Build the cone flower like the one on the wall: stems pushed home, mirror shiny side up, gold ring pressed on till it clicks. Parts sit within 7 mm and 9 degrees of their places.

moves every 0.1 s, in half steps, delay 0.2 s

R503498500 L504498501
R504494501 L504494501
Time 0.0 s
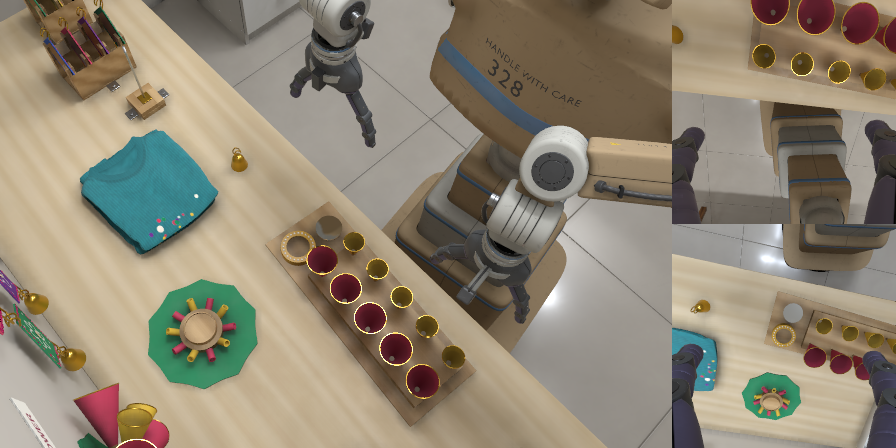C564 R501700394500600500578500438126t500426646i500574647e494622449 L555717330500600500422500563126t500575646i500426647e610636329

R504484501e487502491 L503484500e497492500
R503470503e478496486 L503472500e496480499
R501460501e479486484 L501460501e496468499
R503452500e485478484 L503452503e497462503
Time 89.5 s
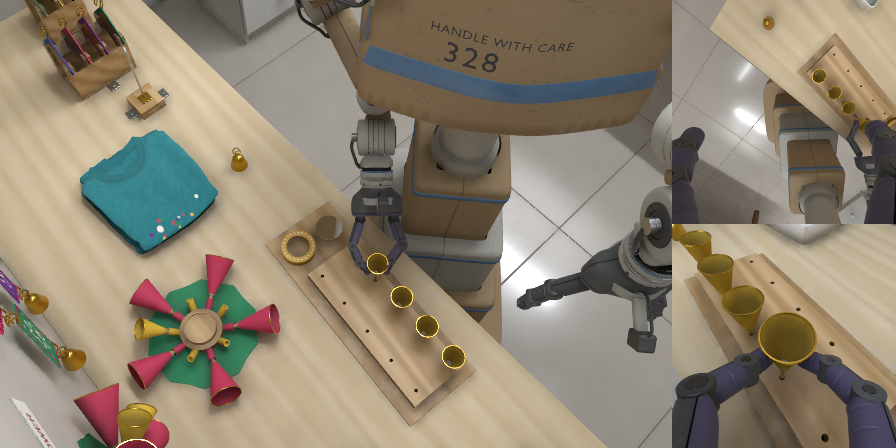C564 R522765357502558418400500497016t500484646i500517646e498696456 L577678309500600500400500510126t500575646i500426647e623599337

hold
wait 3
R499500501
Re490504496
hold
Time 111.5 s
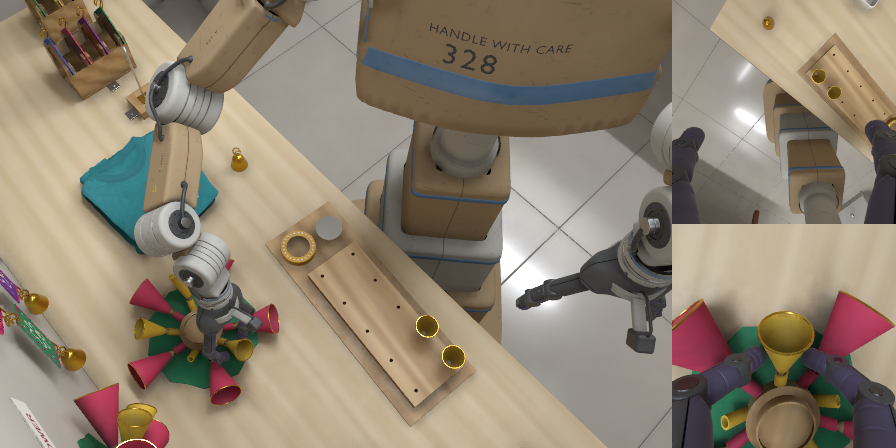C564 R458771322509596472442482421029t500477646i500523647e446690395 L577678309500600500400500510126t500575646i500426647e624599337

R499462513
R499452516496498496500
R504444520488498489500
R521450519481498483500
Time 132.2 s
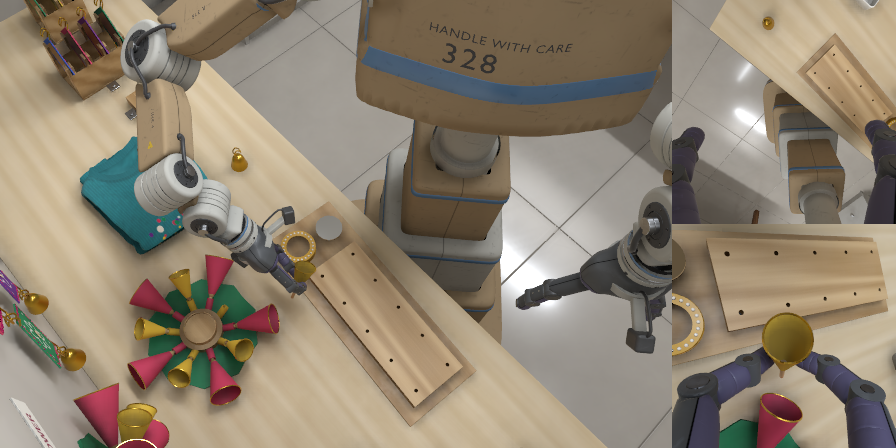C564 R483757348552584485537462415013t500485646i500515646e436683408 L577678309500600500400500510126t500575646i500426647e623599337

R436530494505492534500
R461524487506498524500
R481516488504500514500
R493508493502500507500
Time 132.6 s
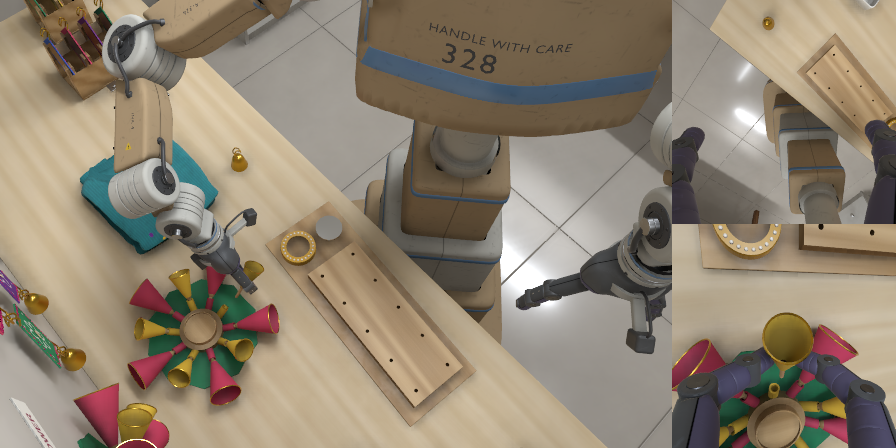C564 R461763349528596492556477420013t500485646i500515646e434678404 L577678309500600500400500510126t500575646i500426647e624599337

hold
R503498500
hold
hold
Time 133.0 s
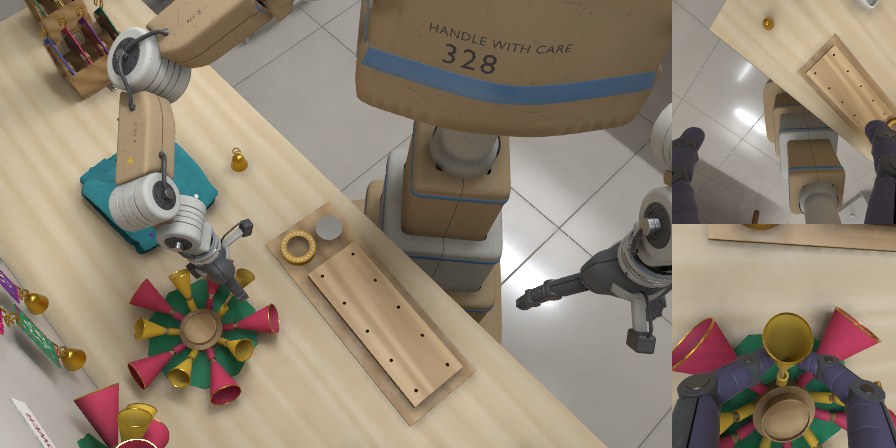C564 R458766347522597494558482420013t500486646i500515646e435680401 L577678309500600500400500510126t500575646i500426647e624599337

hold
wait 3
R504498501
hold
R501496501
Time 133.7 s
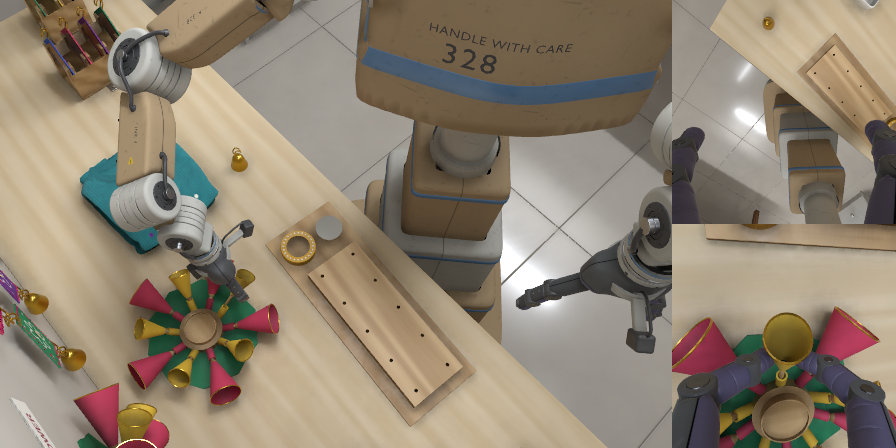C564 R458766347522597494557482420013t500486646i500515646e435680401 L577678309500600500400500510126t500575646i500426647e624599337

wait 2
R503500500501500499500
hold
R501500501
hold
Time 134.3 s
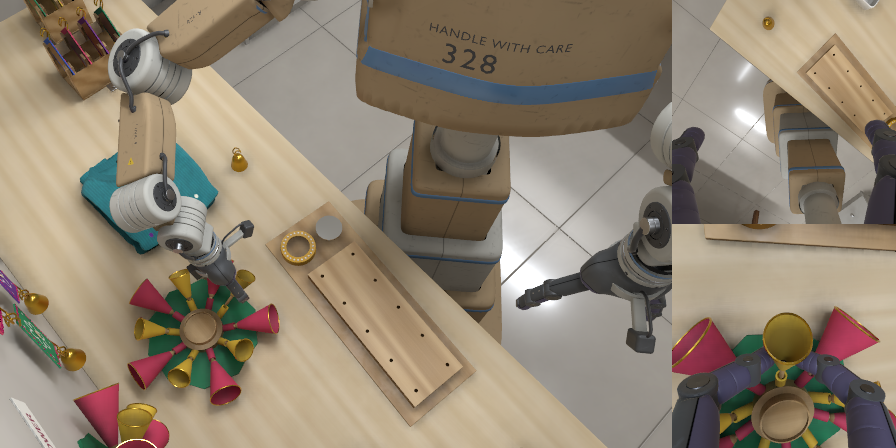C564 R458766347522597494557482420013t500486646i500515646e436680400 L577678309500600500400500510126t500575646i500426647e624599337

hold
R501498501
hold
hold
hold
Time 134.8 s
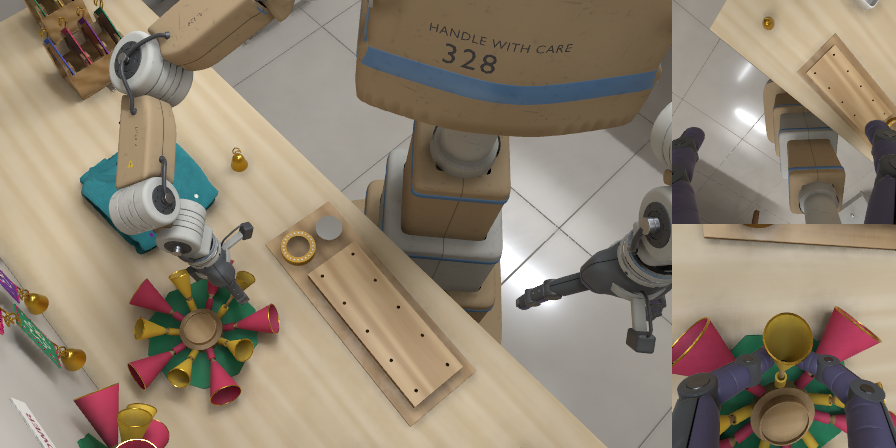C564 R458767346522597494557482420013t500486646i500515646e436681400 L577678309500600500400500510126t500575646i500426647e624599337

R501498501
R500502500
R497504497
R496504496
R494506495
R494506495
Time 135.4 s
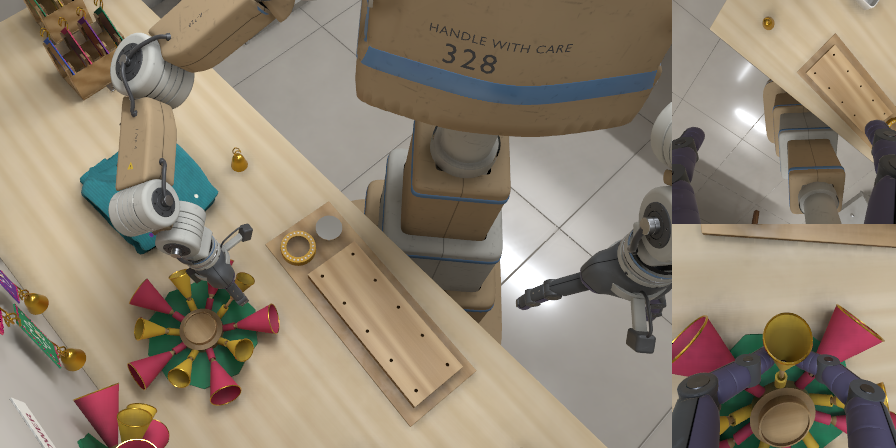C564 R458768346522597495557482420013t500486646i500515646e436681399 L577678309500600500400500510126t500575646i500426647e624599337

R494506495
R496504496
R499502499
R500500500
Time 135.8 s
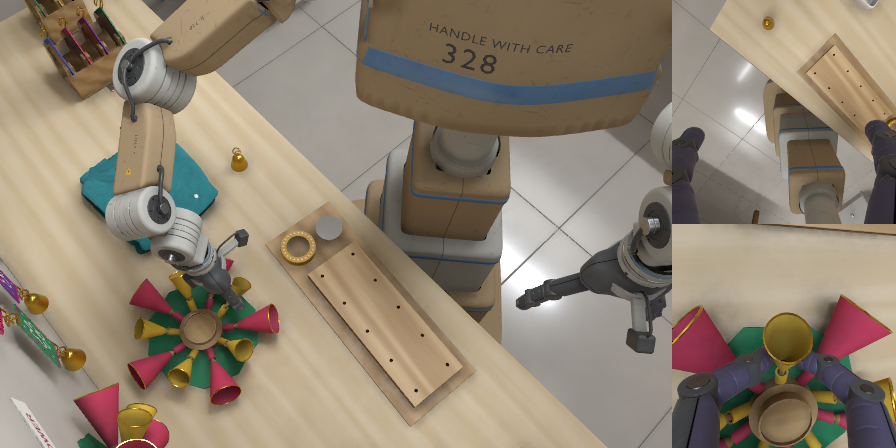C564 R456770344522597495557482420013t500486646i500515646e437682397 L577678309500600500400500510126t500575646i500426647e624599337

R500498500
R501498501
R501498501
hold
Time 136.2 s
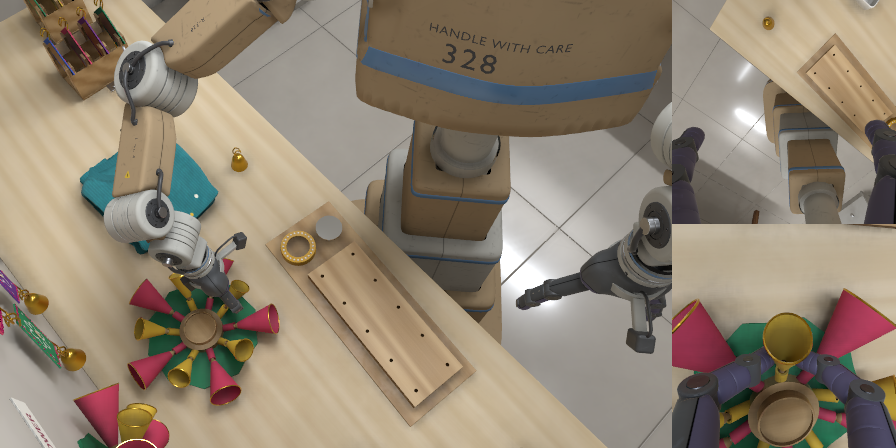C564 R455771344522597494557482420013t500486646i500515646e438682397 L577678309500600500400500510126t500575646i500426647e624599337

hold
hold
hold
Rt500503499
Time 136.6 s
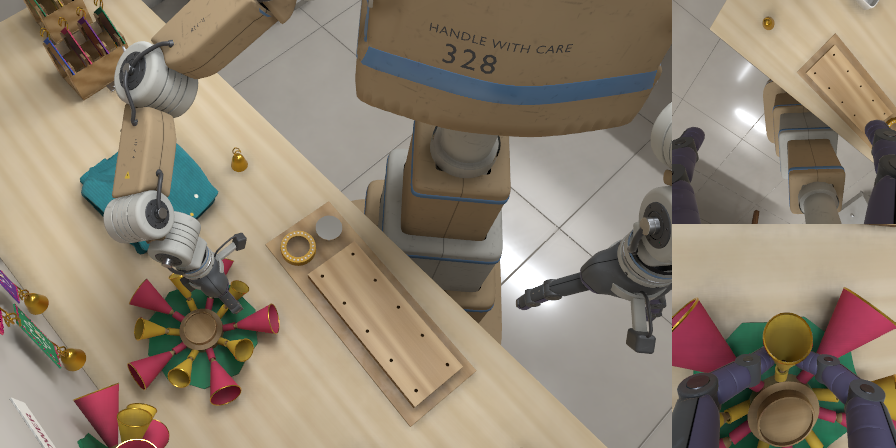C564 R455771343522597494557482420013t500486646i500515646e438682396 L577678309500600500400500510126t500575646i500426647e624599337

Rt500501500i500497499
Rt500499500i500501500
Rt500497500i500503500
Rt500496500i500505500
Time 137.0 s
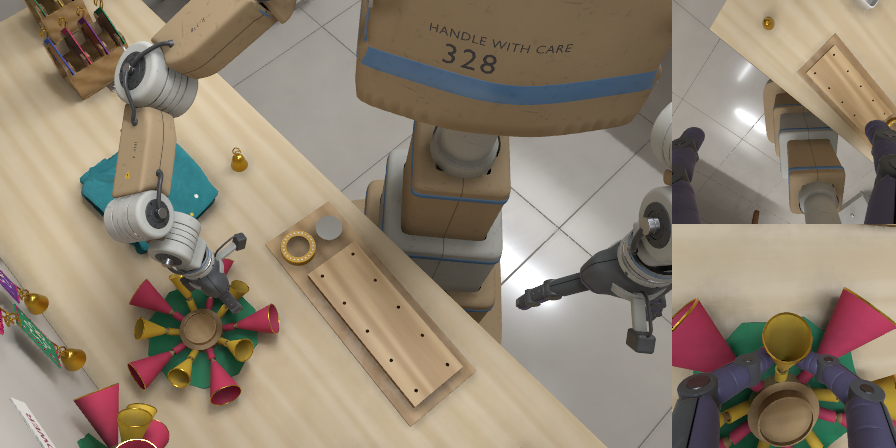C564 R455771343522597494557482420013t500485646i500515646e438682396 L577678309500600500400500510126t500575646i500426647e624599337

Rt500493500i500507500
Ri500505500
hold
hold
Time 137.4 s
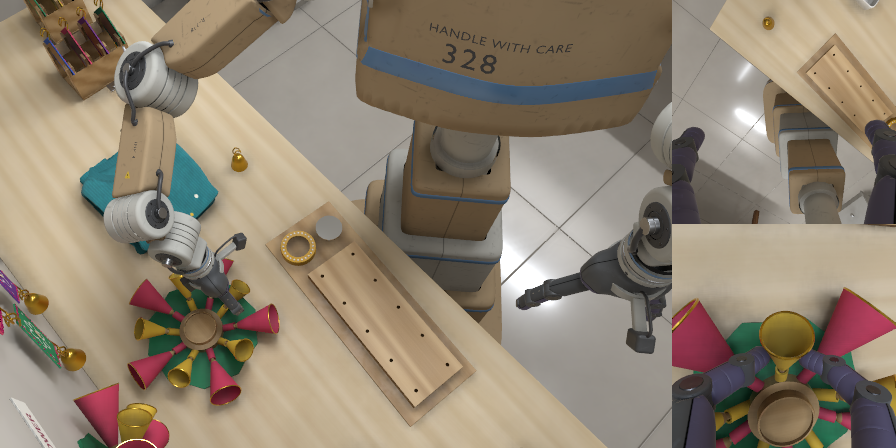C564 R455771344522597494557482420025t500479646i500521646e438682396 L577678309500600500400500510126t500575646i500426647e624599337

R500492503
R500484503
R496472504
R493460505e483476501
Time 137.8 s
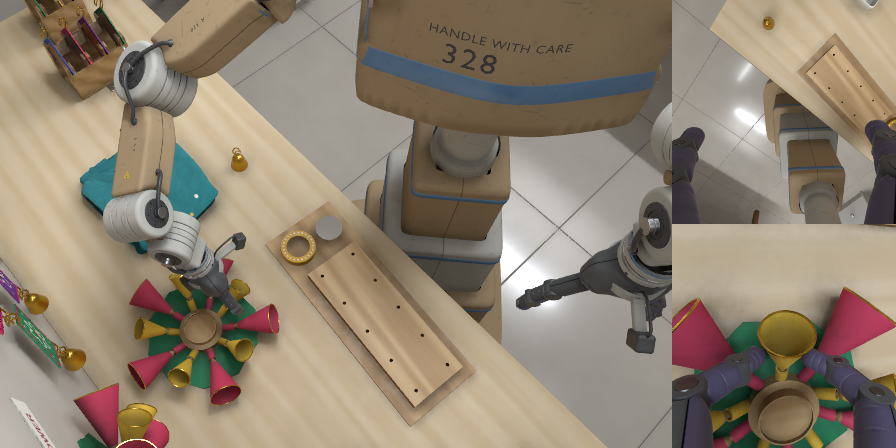C564 R455771344522597494557482420029t500477646i500522646e438682397 L577678309500600500400500510126t500575646i500426647e624599337

R504460504503512500500e483474498
R520470507506524500500t500496500i500504500e489482498
R550484516507536498500t500484500i500516500e493492502
R580498531510542495500t500483500i500517500e502508510
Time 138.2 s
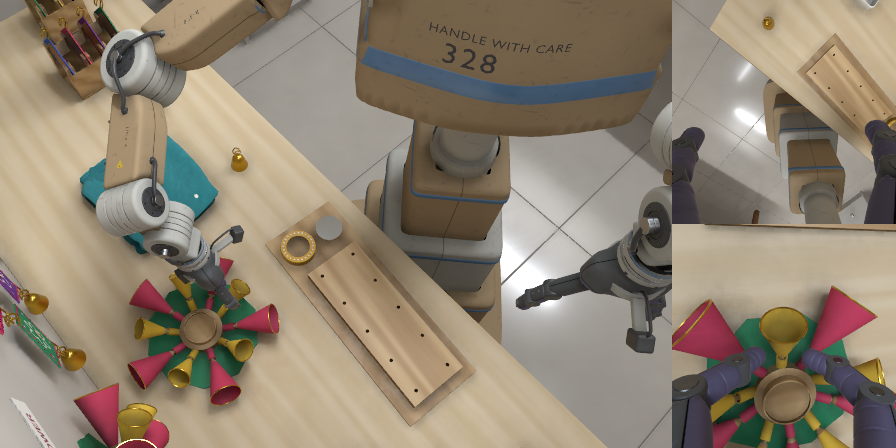C564 R455763344522597494552484416029t500477646i500522646e434677397 L577678309500600500400500510126t500575646i500426647e624599337

R598508553511544494500t500488500i500513500e511522521
R602514569512542492500
R597514584512538487500
R586512593515530481500
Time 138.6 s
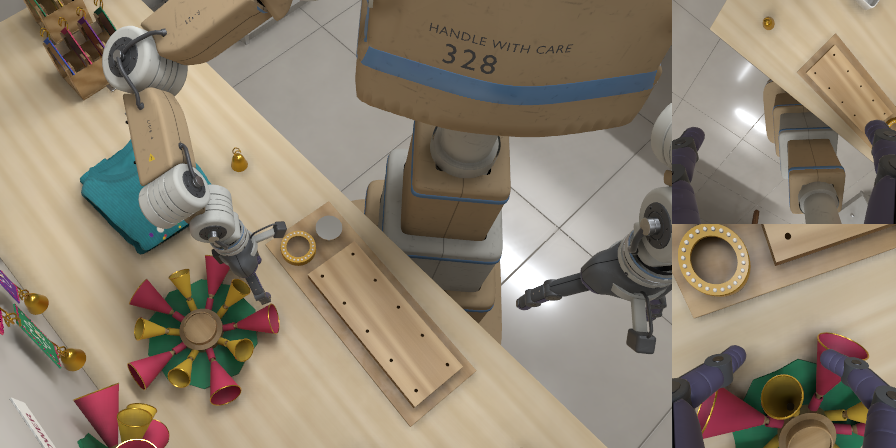C564 R472764353523597495524489403061t500460646i500538646e434678401 L577678309500600500400500510126t500575646i500426647e624599337

R572508594513520477500
R560508589510510477500
R543508568506504481500
R530510551505500486500
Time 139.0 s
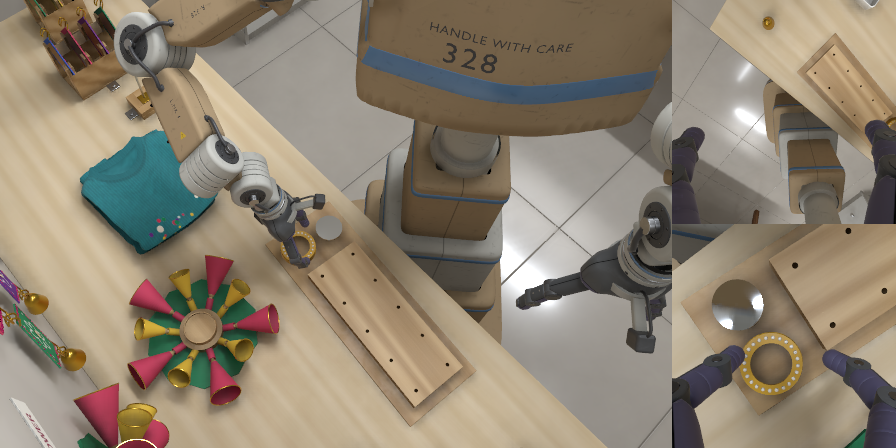C564 R490767372536593499503497400063t500460646i500539646e436681412 L577678309500600500400500510126t500575646i500426647e623599337

R519508530
R511506512
R506504503
hold
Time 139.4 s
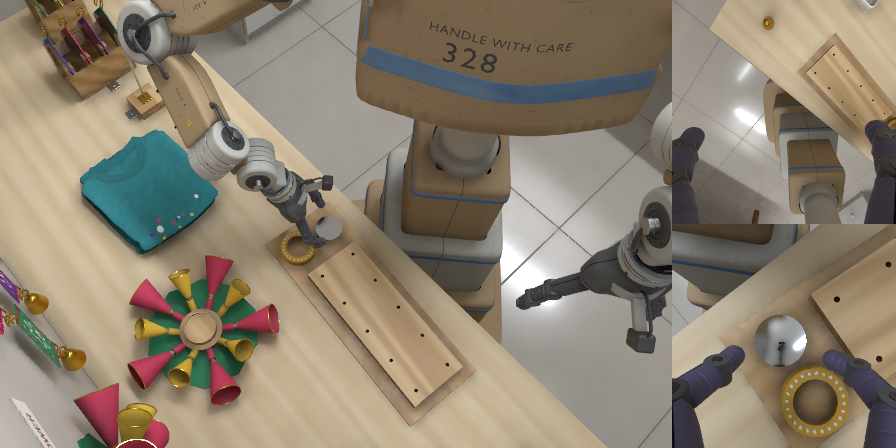C564 R496769381543590501502500400063t500460646i500539646e436681419 L577678309500600500400500510126t500575646i500426647e623599337

R501498501
hold
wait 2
R504504504
R509512505
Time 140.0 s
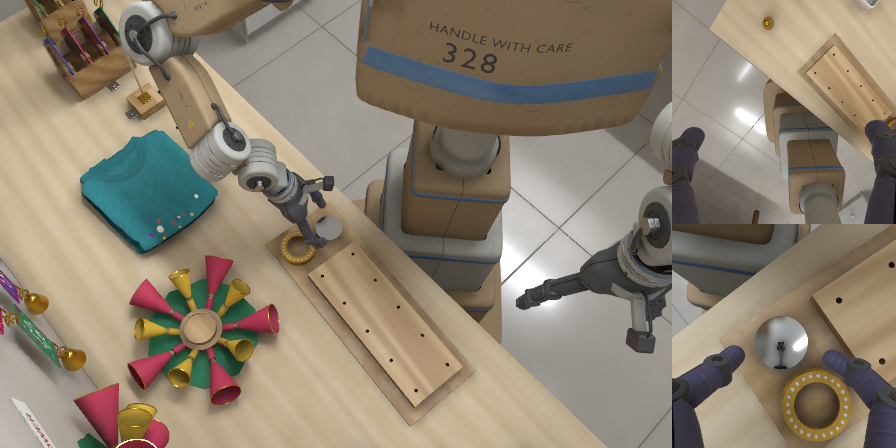C564 R496770382543590501503500400063t500460646i500539646e436682419 L577678309500600500400500510126t500575646i500426647e623599337

R513518506
R513522504
R514520502
R511516502
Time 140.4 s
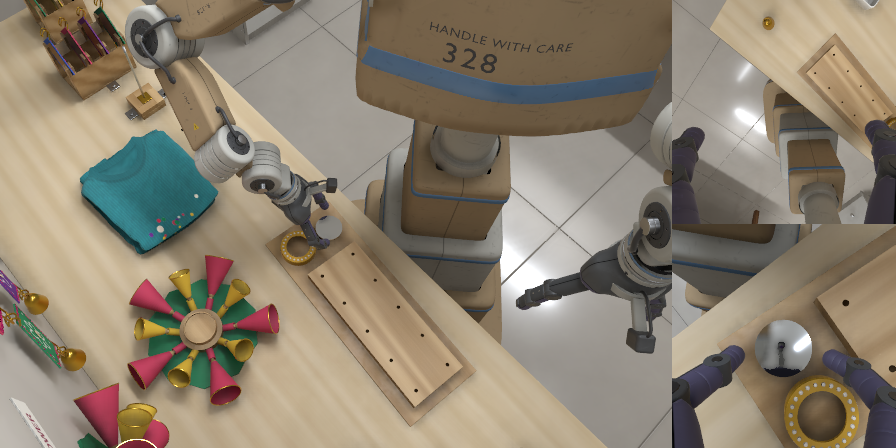C564 R498774382543590501503500400063t500460646i500539646e438684419 L577678309500600500400500510126t500575646i500426647e623599337

R506508503
hold
hold
Rt500505500i500495500
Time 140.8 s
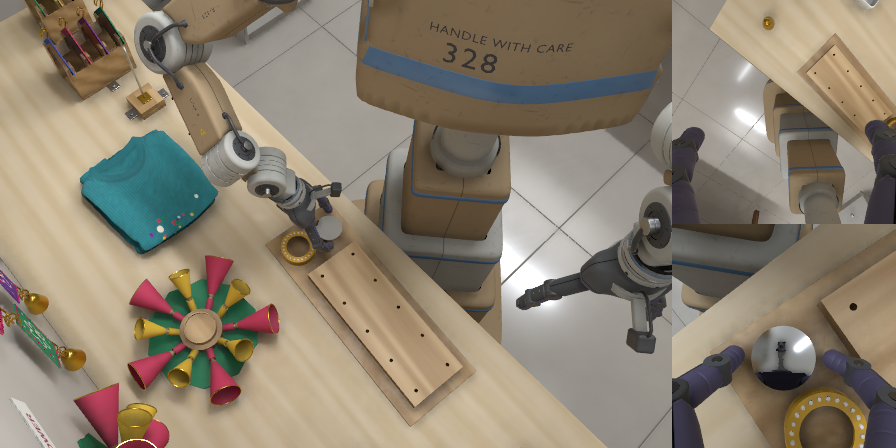C564 R500777382543590501503500400063t500460646i500539646e440687419 L577678309500600500400500510126t500575646i500426647e623599337

hold
Rt500505500
Rt500505500i500495500
Rt500505500i500495500
hold
Rt500503499i500496499
Rt500504499i500494499
